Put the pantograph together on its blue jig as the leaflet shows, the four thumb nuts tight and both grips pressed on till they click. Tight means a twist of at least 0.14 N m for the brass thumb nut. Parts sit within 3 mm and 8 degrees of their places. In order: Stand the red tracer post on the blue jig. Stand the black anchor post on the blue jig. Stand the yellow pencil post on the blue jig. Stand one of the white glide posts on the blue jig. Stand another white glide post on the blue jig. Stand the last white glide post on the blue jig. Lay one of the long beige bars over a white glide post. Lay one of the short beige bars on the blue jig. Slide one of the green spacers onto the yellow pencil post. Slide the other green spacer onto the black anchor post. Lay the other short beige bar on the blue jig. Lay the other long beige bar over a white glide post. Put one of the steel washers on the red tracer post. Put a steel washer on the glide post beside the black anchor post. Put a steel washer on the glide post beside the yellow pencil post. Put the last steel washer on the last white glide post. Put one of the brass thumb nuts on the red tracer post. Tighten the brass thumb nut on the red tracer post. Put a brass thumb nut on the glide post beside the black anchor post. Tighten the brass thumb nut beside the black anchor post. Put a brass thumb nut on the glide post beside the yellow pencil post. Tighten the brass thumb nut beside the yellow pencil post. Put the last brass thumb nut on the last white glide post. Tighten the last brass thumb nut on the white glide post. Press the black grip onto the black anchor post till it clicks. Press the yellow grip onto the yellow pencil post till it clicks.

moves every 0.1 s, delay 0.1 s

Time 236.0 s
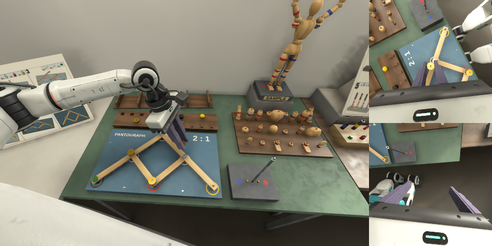C550 R595569257500600500596500472128e631531199 L499618321534593486462500407023e404560308 E516550

L502514495
L500508500
L500503500
L500501500
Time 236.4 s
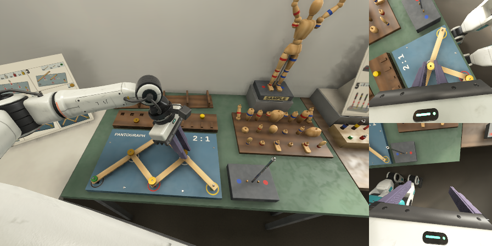C550 R595569257500600500596500472128e631531199 L500623318534593486462500407023e404562308 E516550

hold
hold
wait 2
L500502500
L501504500
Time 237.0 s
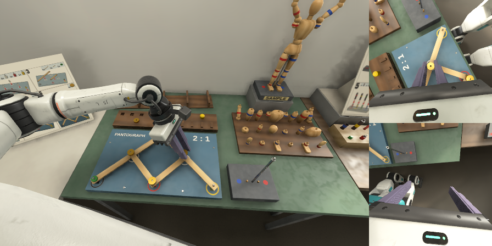C550 R595569257500600500596500472128e631531199 L500623318534593486462500407023e404562308 E516550

L501506500
L500507500
L500506500
L500504500
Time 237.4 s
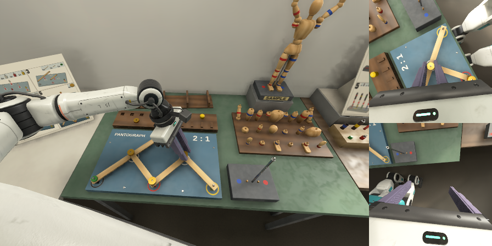C550 R595569257500600500596500472128e631531199 L500626318534593486462500407023e404563307 E516550

L500502500
hold
hold
L500501500500500500515
L500501500500500500513
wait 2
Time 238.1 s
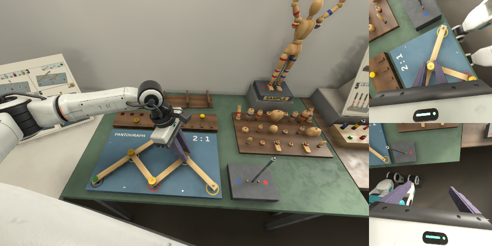C550 R595569257500600500596500472128e631532199 L500627318534593486462500408032e405563307 E516550

L499501500502500503500
L498501501504500510500
L498501501506500514500
L498502501506500516500
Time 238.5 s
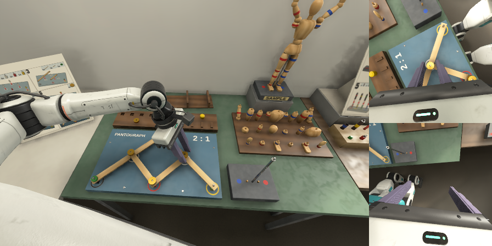C550 R596568257500600500596500472128e633530198 L501626318528595488462500407036e409562308 E516550

L497502501506500516500
L497502502506500515500
L497502502505490512500
L499501501502472506500
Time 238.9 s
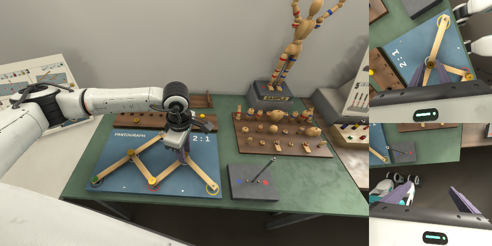C550 R595569257500600500596500472128e631531199 L498628319505600498462500407036e420561314 E516550

L500500500500459502500
L500500499500456500500
L500500500500466500500
L500500501500484500500
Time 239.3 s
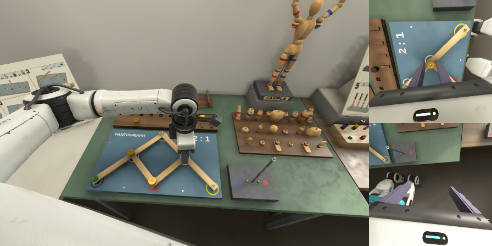C550 R595569257500600500596500472128e631531199 L498629319500600500515500401036e423563314 E516550

L500500500500496500500
hold
hold
L500500499
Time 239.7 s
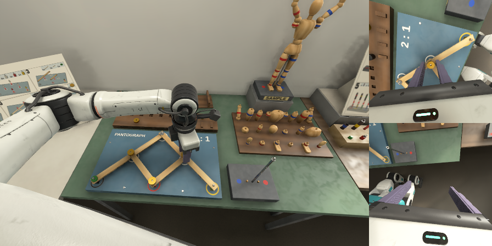C550 R595569257500600500596500472128e631531199 L498628319500600500529500404036e423564314 E516550

L500500499500500500464
hold
hold
hold
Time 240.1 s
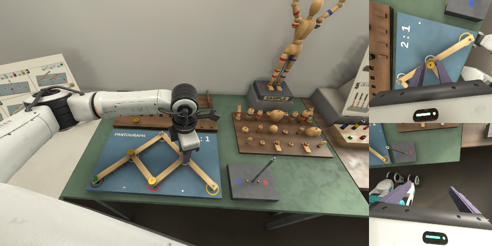C550 R595569257500600500596500472128e631531199 L498628319500600500529500404036e423564314 E516550

hold
hold
L500501500500504500500
L500501500500522500500
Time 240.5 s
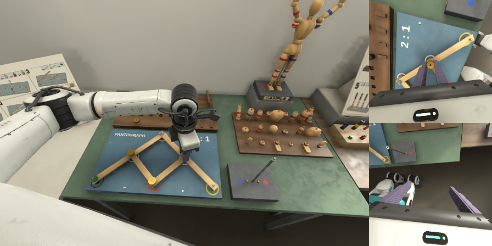C550 R595569257500600500596500472128e631531199 L498628319500600500527500404023e423564314 E516550

L500501500500542500500
L500501500500551500500
L500501500500552500500
L500501499500552500500
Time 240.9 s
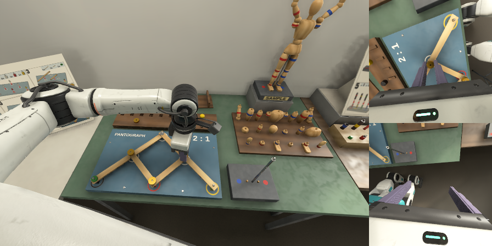C550 R595569257500600500596500472128e631531199 L498628319500600500467500406023e423561315 E516550

L500501499499552500500
L500501499499553500500
L500501499500553500500
L500501499500552501500
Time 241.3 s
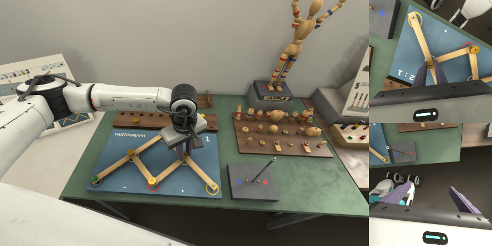C550 R595569257500600500596500472128e631531199 L498628319500600500409501459023e423557316 E516550

L500501499499552501500
L499501499499553501500
L499501499500552500500
L499501499500552500500
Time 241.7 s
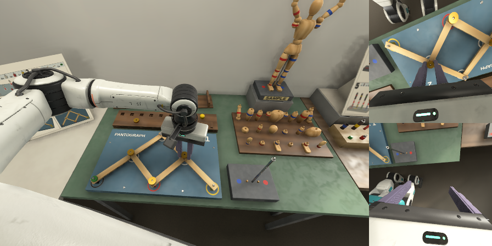C550 R595569257500600500596500472128e631531199 L498628319500600500407500537023e423554317 E516550

L499501499500553501500
L499501499500553501500
L499501499499548501500
L499501500499530501500
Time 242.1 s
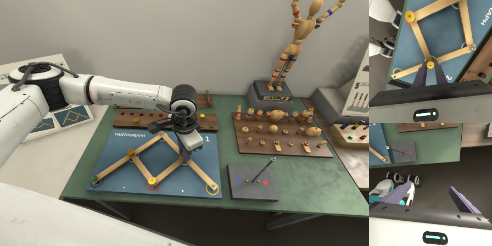C550 R595569257500600500596500472128e631531199 L498629319501600500461500592023e423551318 E516550

hold
hold
hold
L499501500500500501515
L499501500500500501512
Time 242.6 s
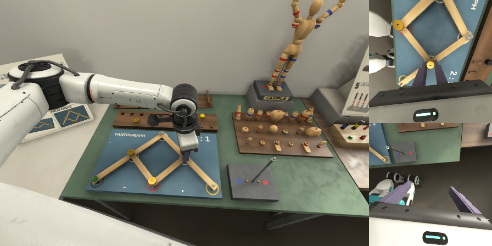C550 R595569257500600500596500472128e631531199 L498629319500600500478500598023e424550318 E516550

hold
L499500500500499500500
hold
L500500500
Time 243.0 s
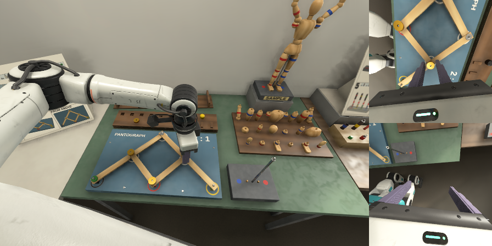C550 R595569257500600500596500472128e631531199 L498629319500600500478500598035e424550318 E516550

L500500500500487500500
L500500500500466500500
L500500500500451500500
L500500500500447500500
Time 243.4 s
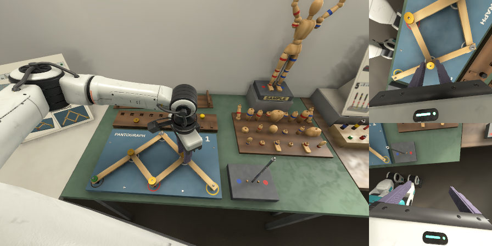C550 R595569257500600500596500472128e631531199 L498629319500600500438500578035e423552318 E516550

L501500500500446500500
L500500500500446500500
L500500501500446500500
L500500500500446500500
